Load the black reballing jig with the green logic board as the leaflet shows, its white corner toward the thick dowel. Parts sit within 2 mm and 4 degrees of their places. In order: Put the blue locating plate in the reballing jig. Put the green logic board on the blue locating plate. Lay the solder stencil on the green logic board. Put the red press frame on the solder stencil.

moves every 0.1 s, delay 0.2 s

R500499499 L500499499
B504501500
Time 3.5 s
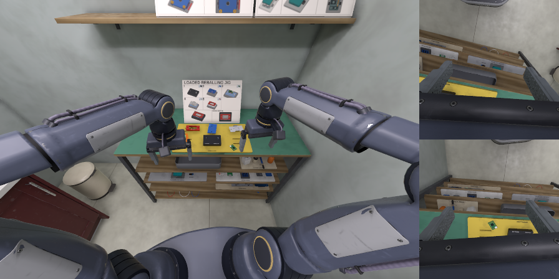C546 R545604337500600500401500485110e574536265 L466607324500600500401500484110e427535258

B515503500
B529506500
B541509501
B550512501
B556513500
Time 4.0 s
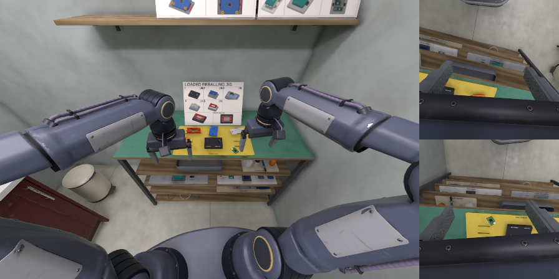C546 R545604338500600500401500485110e575536264 L466607325500600500401500484110e428535257

B555512500
B552511501
B546510501
B534508500
B519504500
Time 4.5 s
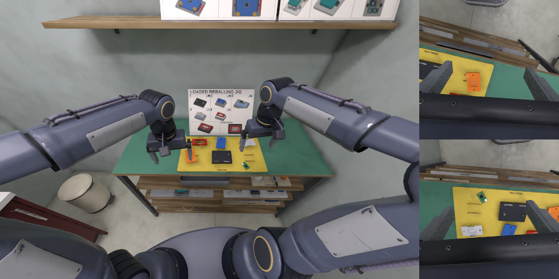C546 R545604337500600500401500485110e574536265 L466607324500600500401500484110e428535258

hold
hold
R500500499 L500500499
hold
hold
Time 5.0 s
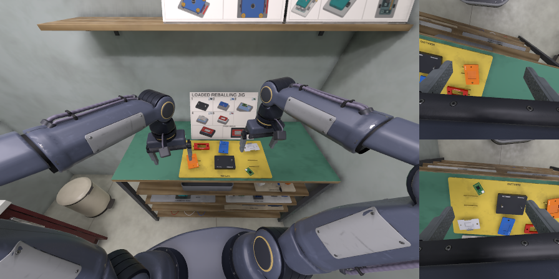C546 R545604337500600500401500485110e574536265 L467607324500600500401500484110e427534258

hold
hold
R497505504500501500500
R494513512500502500493
R490522522500503500500
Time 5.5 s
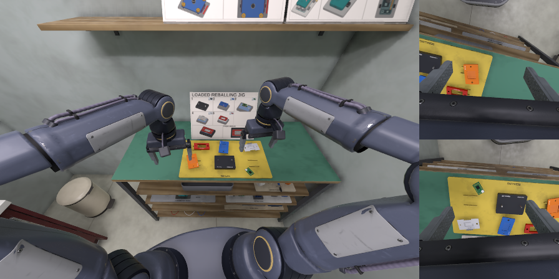C546 R545604338500600500401500485110e574536266 L466607325500600500401500484110e427535258

R487527528500505500486
R485532532500506500500
R484536535501506500483
R483537536501506500500
R483537536501506500493
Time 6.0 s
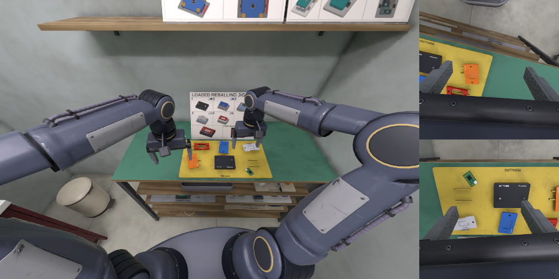C546 R538619352500600499400500493091e572539283 L466607325500600500401500484110e427535258

R483536536501506500500
R483536537501506500494
R483536537501506500500
R483536536501506500495
R485533533501506500500
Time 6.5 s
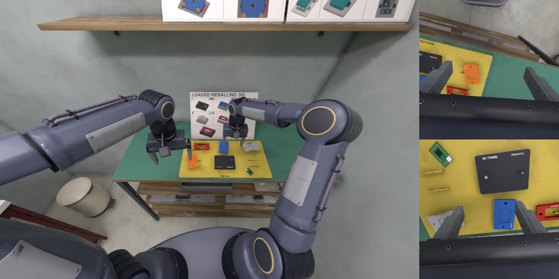C546 R529640373501600499400501505078e564549308 L466607324500600500401500484110e427535258

R487528529501505501500
R490520521501504501500
R494512513
R497505506501501500500
hold
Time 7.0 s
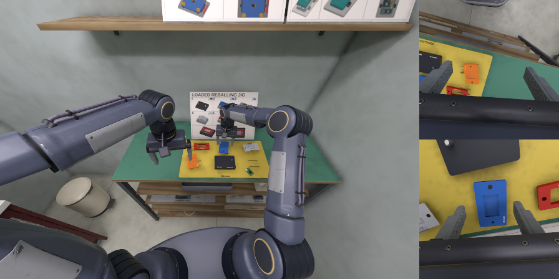C546 R522656388500600499401500514073e555564324 L466607324500600500401500484110e427534257

hold
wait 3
R500498498
hold
hold
hold
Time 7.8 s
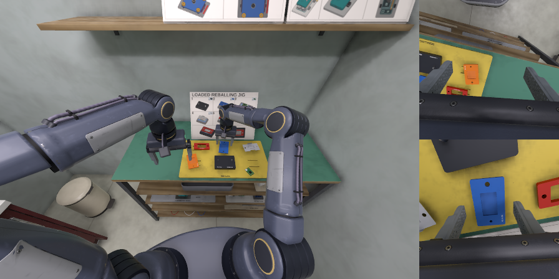C546 R522656389500600500401500515073e554565326 L466607324500600500401500484110e427534257

R500506503
R501513506
R501516505500499499500
R501514502
R500512500501500500500
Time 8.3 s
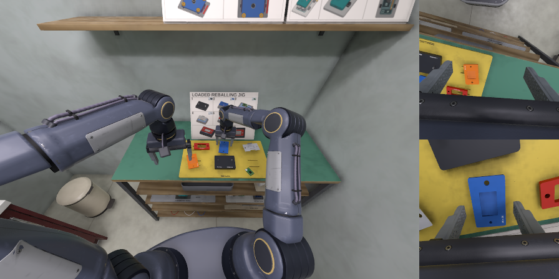C546 R522659391500600500401500515073e554567327 L466607324500600500401500484110e427534258

R500510499
R500506499
hold
hold
R501499499500500500460
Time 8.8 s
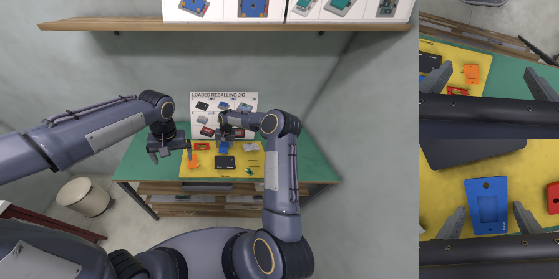C546 R522666391500600500401500514073e553570329 L466607324500600500401500484110e427534257

R500499499500500500460
R500499499500500500460
hold
R500499499500500500460
R500500499500500500490
R500500499500500500490
R500499499500500500490
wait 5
R500490499
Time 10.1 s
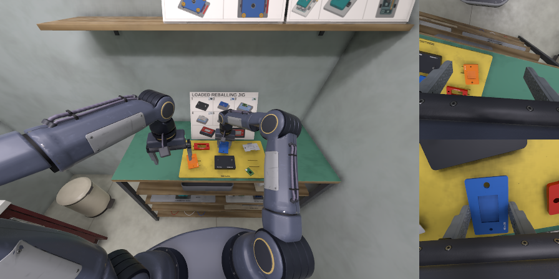C546 R522666391500600500401500514057e553570329 L466607324500600500401500484110e427534257

R500480497500498500500
R500474490500488500500e509488491
R500475483500478500500
R501482480500470500500
R500490478500465500500
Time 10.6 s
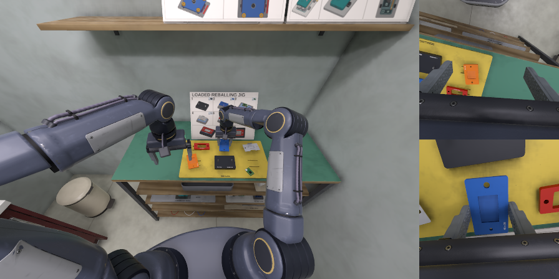C546 R522658389500600500400500502057e555567327 L466607324500600500401500484110e427535257

R500496479500463500500
R500498479500462500500
R500499480500463500500
R500499481500464500500
R500500480500464500500
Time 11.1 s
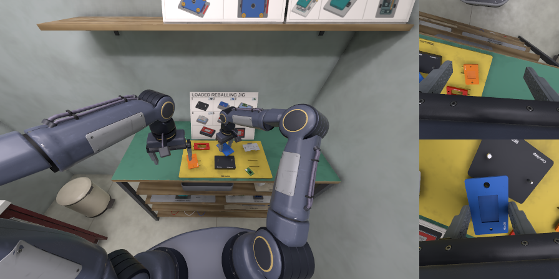C546 R522654378500600501421500438057e562560321 L466607324500600500401500484110e427535258

R500500480500463500500
R500501480500465500500e513500495
R500502480500468500500e513501495
R500502483500476500500
R500502487500484500500
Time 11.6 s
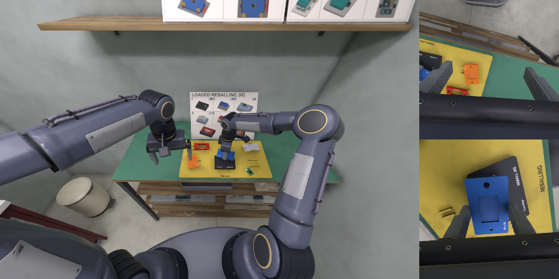C546 R522655367499600501478501402057e569558317 L466607324500600500401500484110e427534258

R500501493500492500500
hold
hold
R498504499500500500500
R496509499500499500500
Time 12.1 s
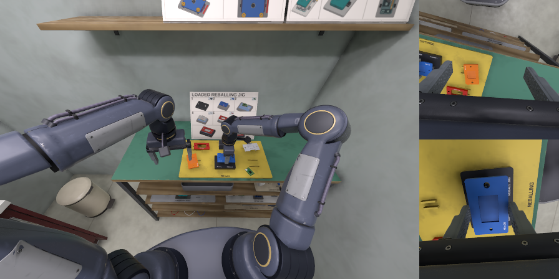C546 R522655363499600501499501400057e571558315 L466607324500600500401500484110e427535258

R497509499
R499506499
R499507499
R500508499
R500509499
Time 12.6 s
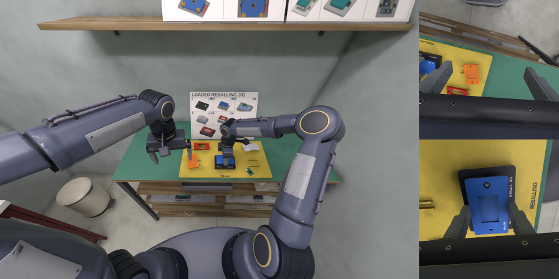C546 R521659363499600500500500400057e570560317 L466607324500600500401500484110e427535258

R500508499
R500505499
hold
hold
R500501499500500500514
hold
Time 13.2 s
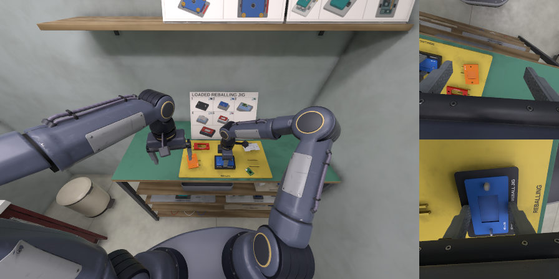C546 R521663363499600500500500400057e570562319 L466607324500600500401500484110e427535258

hold
hold
hold
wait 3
R500490499
R501481499500501500496
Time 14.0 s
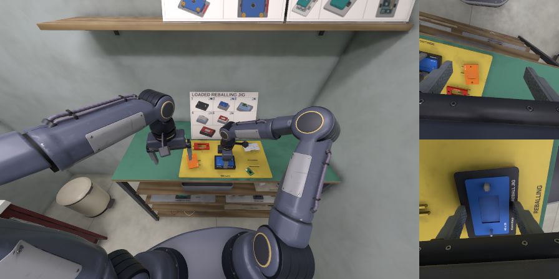C546 R521664363499600500500500400071e570562319 L466607324500600500401500484110e427535258

R508478496500507499500
R516481492500515498487
R527490487500524498500
R536498483499531498491
R539502481500534498500
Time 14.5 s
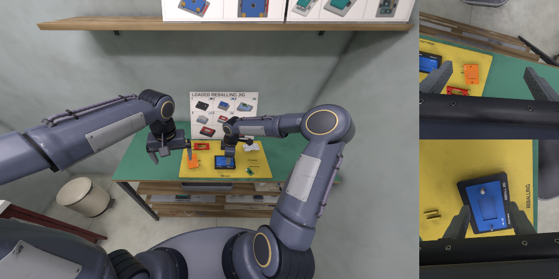C546 R526655361501600500483500401058e571557313 L466607324500600500401500484110e427535258

R539503481500535497492
R538502482500534497500
R534502485500530497497
R525501488500522497500
R516500492501514498500
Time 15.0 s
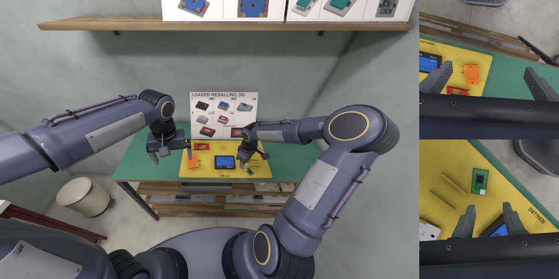C546 R545656352505600498431502427041e576549301 L466607324500600500401500484110e427535258

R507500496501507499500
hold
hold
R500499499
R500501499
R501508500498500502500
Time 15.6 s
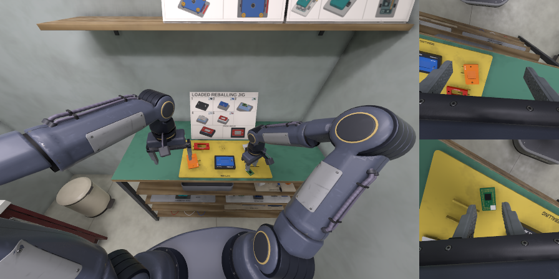C546 R553657349507600498416505446038e576547298 L466607324500600500401500484110e427535258

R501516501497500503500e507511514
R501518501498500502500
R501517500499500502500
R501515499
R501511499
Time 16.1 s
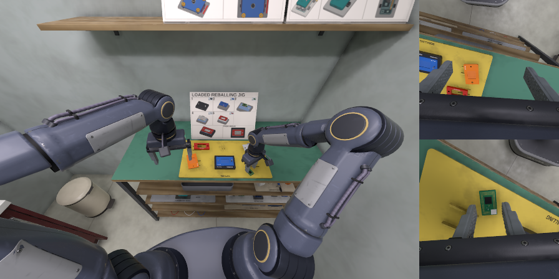C546 R554663349504600494416501446038e578551302 L466607324500600500401500484110e427535258

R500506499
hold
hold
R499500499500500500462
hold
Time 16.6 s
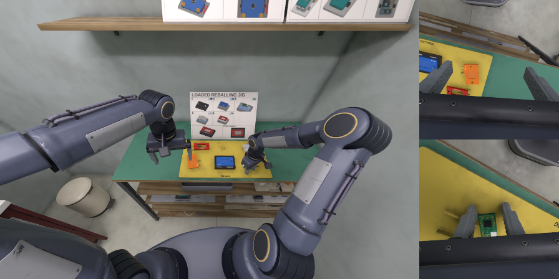C546 R554668349503600494416499446038e579553305 L466607324500600500401500484110e427535258

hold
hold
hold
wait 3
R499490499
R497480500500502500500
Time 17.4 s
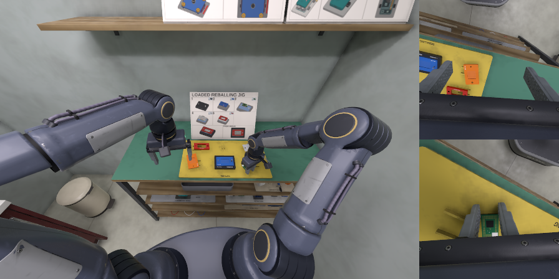C546 R554668349503600494416500446027e579553305 L466607324500600500401500484110e427535258

R492473503500511499500
R486473506501521498500
R481479508501529498500
R479486508502535499500
R480493507502537499500
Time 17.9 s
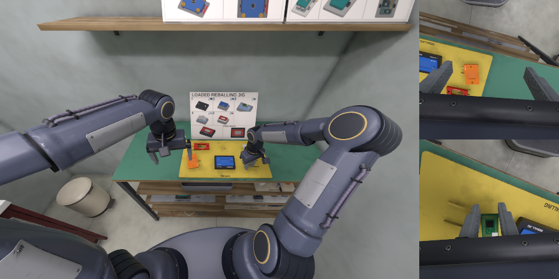C546 R551658351504600494408501461027e576549301 L466607324500600500401500484110e427535258

R481496507502537499500
R482498507502537499500
R482499507503537499500
R482500506503536500500e489501507
R482500507503537500500
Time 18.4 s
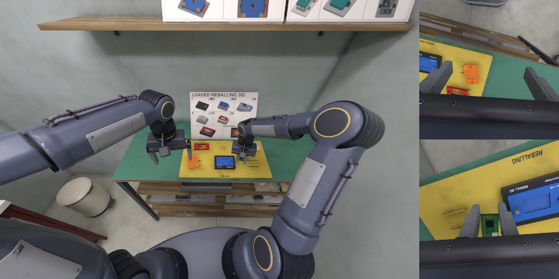C546 R540654356502600495404504529027e568548304 L466607324500600500401500484110e427535258

R482500507502537500500
R482500507502537500500
R483500507502536501500
R482501507502536501500
R483505505502534501500
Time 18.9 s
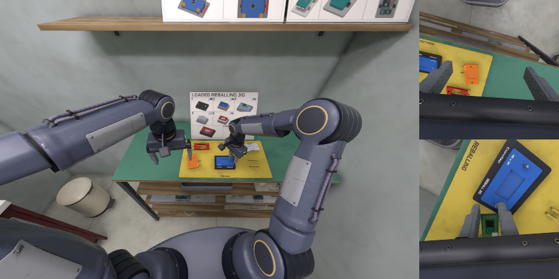C546 R530655360501600499446502584027e560548307 L466607324500600500401500484110e427535258

R486509505502529501500
R492513503501518500500
R496514501500509500500
R499508499
R500502499
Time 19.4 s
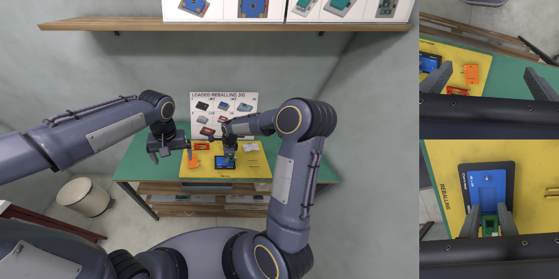C546 R522659363500600501499499600027e551549310 L466607324500600500401500484110e427535258

hold
R500500499
hold
R500499499
hold
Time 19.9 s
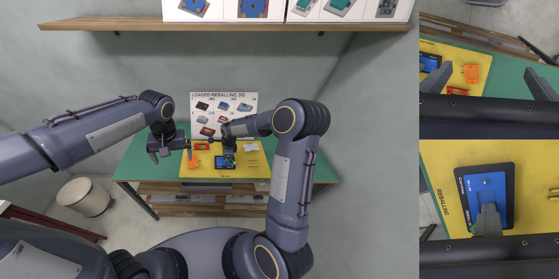C546 R522661363500600501501499600000e550550312 L466607324500600500401500484110e427535258

hold
hold
hold
hold
R500497499
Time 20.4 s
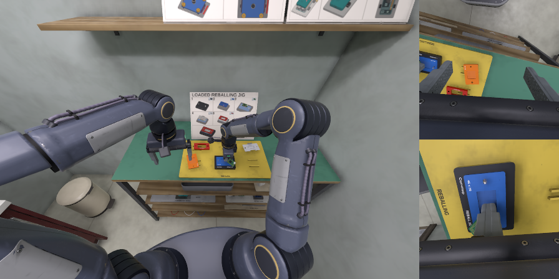C546 R522661363500600501501499600000e550550312 L466607324500600500401500484110e427535258

R500494499
R500488499
R501485499500498500516
R503485496500488500500
R506488494500478500536
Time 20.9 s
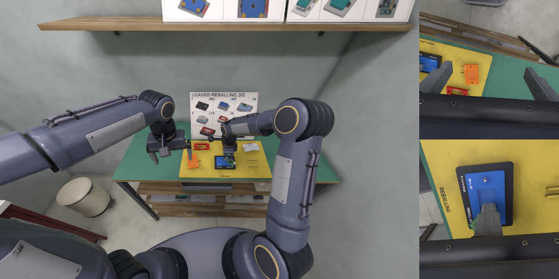C546 R522658363500600501501499600000e551549310 L466607324500600500401500484110e427535258

R508491492500471499500
R509494491499468499540
R508495491499469500540
R508496491499471500534
R506496494500479500500
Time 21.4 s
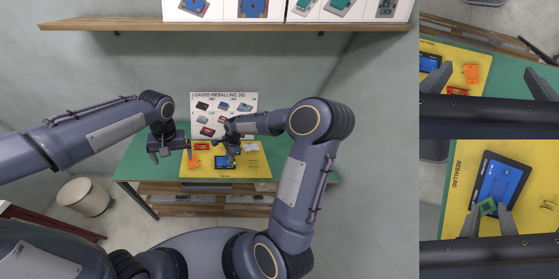C546 R526653360500600500455500589034e556546306 L466607324500600500401500484110e427535258

R503497496500487500500
R501498497500493500500
hold
hold
R501500500502500498500
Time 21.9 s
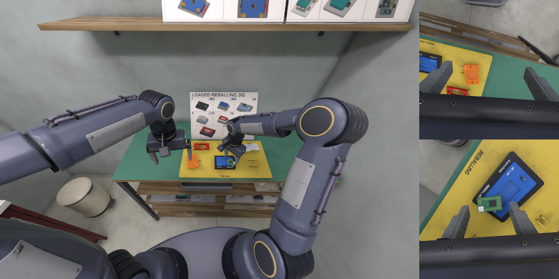C546 R528651358500600500431500572060e561546304 L466607324500600500401500484110e427535258

R501501500504500496500
R500502501507500494500
R502503501509499491500
R502503501510499490500
R502503501510499489500
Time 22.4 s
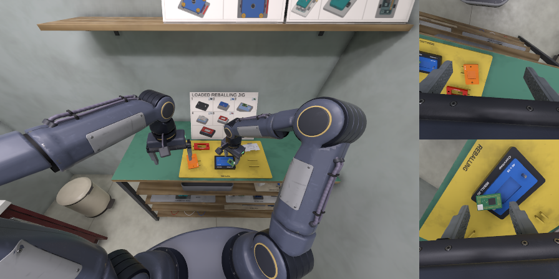C546 R528652358506600506431500572060e558545303 L466607324500600500401500484110e427535258

R502503501510499490500
R503503501511499490500
R502502501510499490500e481499500
R502501501509499491500
R502501501507500493500
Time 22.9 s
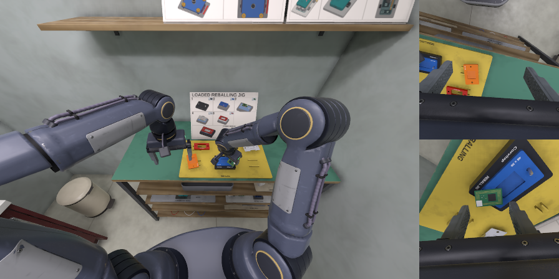C546 R530654359524594525429499570060e548543301 L466607324500600500401500484110e427535258

R500500500504500496500
R500500499502500498500
hold
hold
hold
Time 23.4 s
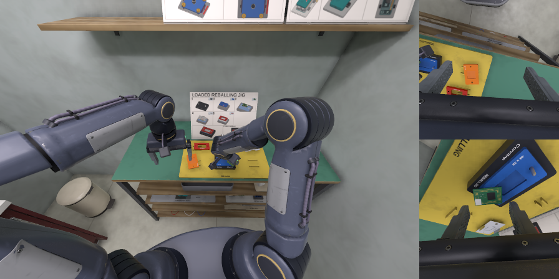C546 R530655360534587535428500570060e541543301 L466607324500600500401500484110e428535258

hold
hold
R501500499
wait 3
R502503501
R503507502500499500500
R503508503
R503507502
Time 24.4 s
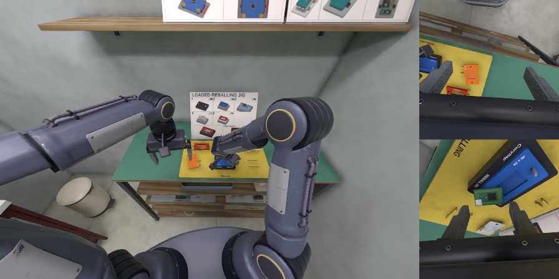C546 R531656360534587535428500570060e541543302 L466607324500600500401500484110e427535258

R502504501
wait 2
R500499499500500500460
R500499499500500500460
R500499499500500500460
hold
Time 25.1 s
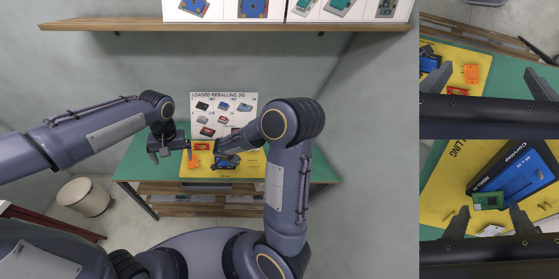C546 R532659362534587535428500569060e540545304 L466607324500600500401500484110e427535258

R500499499500500500460
R500499499500500500490
R500499499500500500490
R500499499500500500490
hold
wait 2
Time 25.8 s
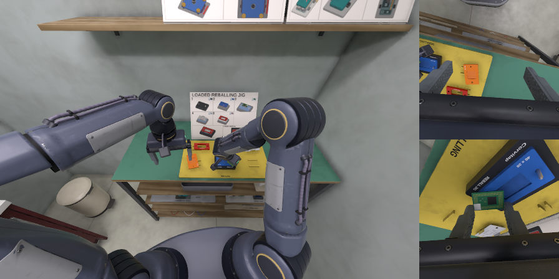C546 R532659362534587535428500569045e540545304 L466607324500600500401500484110e427535258

hold
R497492496
R494484494500498500500
R492485497497494499500
R492491502493489498500
R492498505489485500500
R493501506487483502500
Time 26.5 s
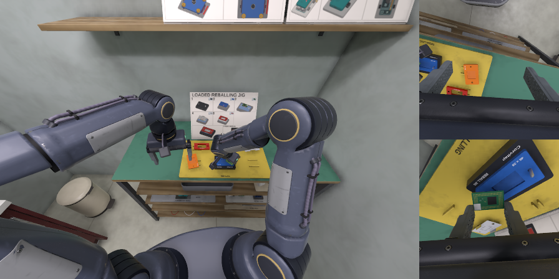C546 R530654361533588535425502566045e542543301 L466607324500600500401500484110e427535258

R494501506486482504500
R494501505487484505500
R494501504489486505500
R495501503491488505500
R495502503491487506500
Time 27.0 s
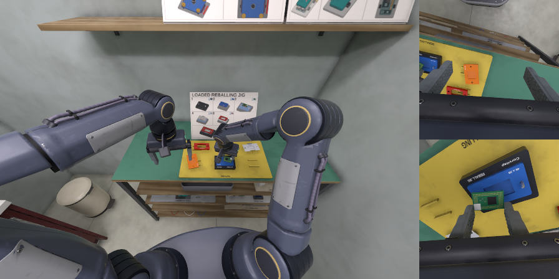C546 R525654364519596520407511536045e550546306 L466607324500600500401500484110e427535258

R494504503490484507500
R494506504489483508500
R494509504491485508500
R496512502494490505500
R498513500497494503500
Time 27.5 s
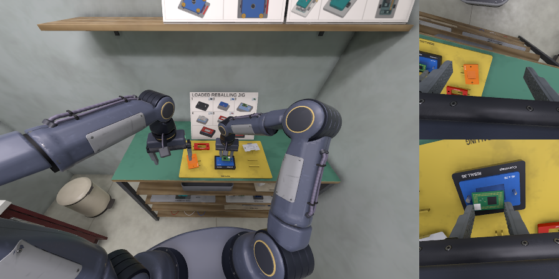C546 R522656366504600506401504510045e558551312 L466607324500600500401500484110e427535258

R499508499
R500502499
hold
hold
R500501498
R499503498500501499500
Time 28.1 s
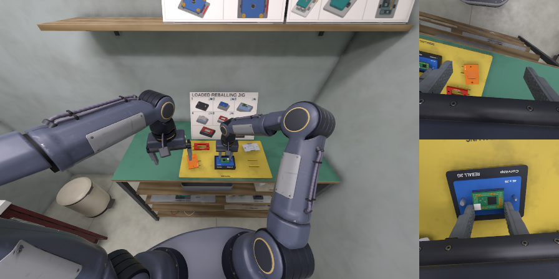C546 R521661367499600500400499500045e560556317 L466607324500600500401500484110e427535258

R499503498
R500502499
hold
R500501499
hold
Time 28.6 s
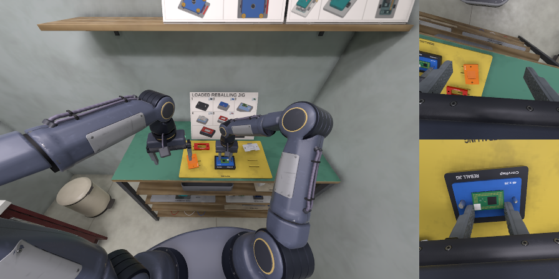C546 R521663367499600500400499500045e559556317 L466607324500600500401500484110e427535258

hold
R500500499500500500510
R500500499500500500506
hold
hold
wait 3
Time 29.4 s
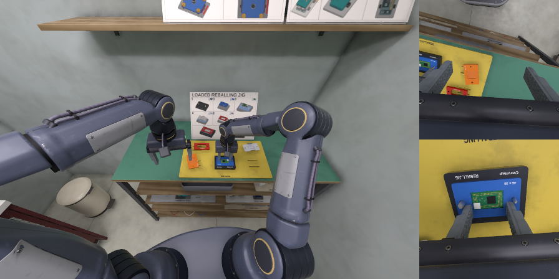C546 R521663367500600500400500500051e559556317 L466607324500600500401500484110e427535258

hold
R501490499
R502480500500501500503
R509478505501509500500
R518483511500519500507
R529492517500529500500
R535500520500535500507e508506503
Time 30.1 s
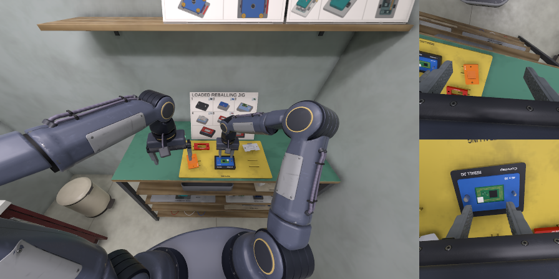C546 R523657367500600500400500506051e560554314 L466607324500600500401500484110e427535258

R539502521500538500500
R540503522500539500504
R539503522500538500500
R537503522500537500504
R536502521500536499500
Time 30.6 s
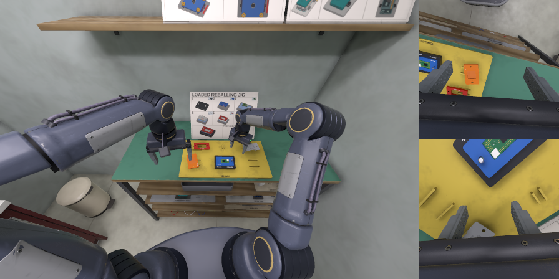C546 R540655377500600500420500560066e564556315 L466607324500600500401500484110e427534258

R533502519500533499500
R526502513500525500500
R517501509501516500500
R507500503501508499500
R501499500
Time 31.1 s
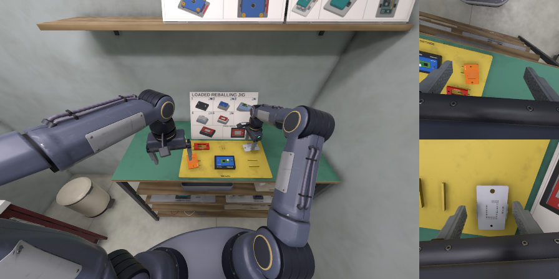C546 R559657389500600499475501597070e565562321 L466607324500600500401500484110e427534257

R499498499500500500500
R500499499
hold
R503505500500499500500
R506511500
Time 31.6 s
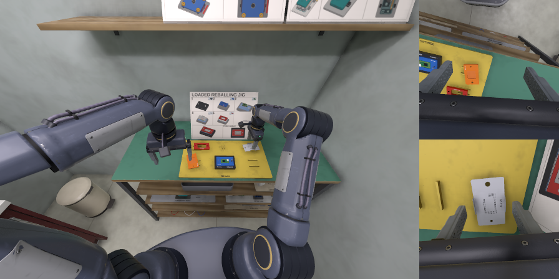C546 R562657391500600499486501599070e565562321 L466607324500600500401500484110e427534257

R505513500
R502512500
R501510499
R500509499
R500506499
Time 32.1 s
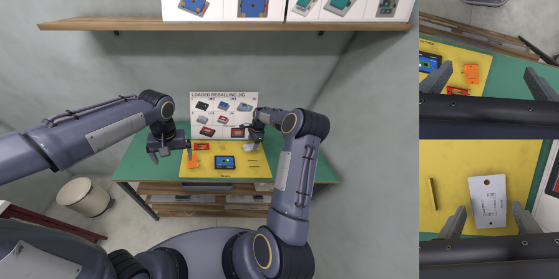C546 R564662391500600499485501599070e566565323 L466607324500600500401500484110e427534257

hold
hold
R499498499500500500460
R499498499500500500460
R499499499501500500460
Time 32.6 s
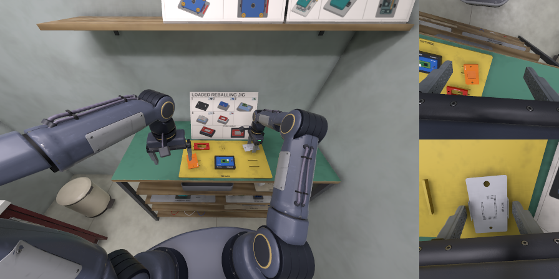C546 R565666391500600499485501599070e566566324 L466607324500600500401500484110e427534257

hold
R500499499500500500460
R500499499500500500490
R500499499500500500490
R500499499500500500490
